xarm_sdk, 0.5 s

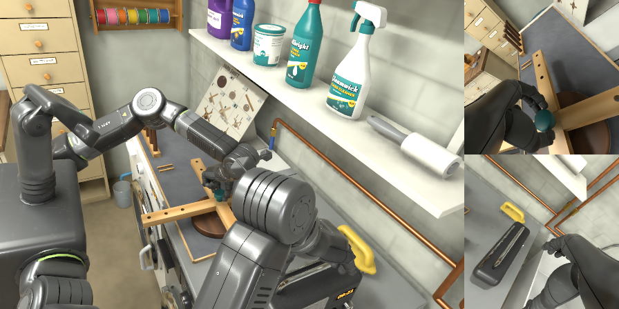R 439 -401 333, 0 0 -100, 100 0 0, 96, tips 15 -12 123, 21 106 124, 4 106 125, -13 107 122, -28 104 102. L 501 31 116, 0 0 -100, 12 -99 0, 35, tips 15 -21 125, 24 -71 125, 6 -71 125, -10 -40 66, -22 -39 60. Base. Camera 167 -611 762, 41 72 -57, 89 -44 8
right.set_servo_cartesian([439.0, -401.1, 332.9, -179.9, -0.1, 90.0])
right.set_gripper_position(850)
right.move_thumb(15.0, -12.0, 123.1)
right.move_index(21.1, 105.6, 124.2)
right.move_middle(3.9, 106.3, 125.3)
right.move_ring(-12.5, 106.7, 121.6)
right.move_little(-28.1, 104.4, 102.2)
left.set_servo_cartesian([501.5, 30.8, 116.0, 180.0, -0.1, 7.1])
left.set_gripper_position(310)
left.move_thumb(15.3, -21.2, 124.5)
left.move_index(24.0, -71.3, 125.2)
left.move_middle(6.4, -71.3, 125.4)
left.move_ring(-10.2, -40.2, 66.1)
left.move_little(-21.6, -39.2, 59.9)
base.move(0.0, 0.0, 0.0)

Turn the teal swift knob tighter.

right.set_servo_cartesian([438.6, -401.0, 332.6, -179.8, 0.0, 90.0])
left.set_servo_cartesian([500.7, 31.6, 115.5, 180.0, -0.1, -50.2])
left.set_gripper_position(213)
left.move_thumb(15.6, -30.9, 122.7)
left.move_index(23.2, -65.3, 124.4)
left.move_middle(6.3, -63.7, 124.5)
left.move_ring(-10.3, -40.1, 65.5)
left.move_little(-21.4, -38.6, 59.5)
base.move(0.0, -0.1, 0.0)
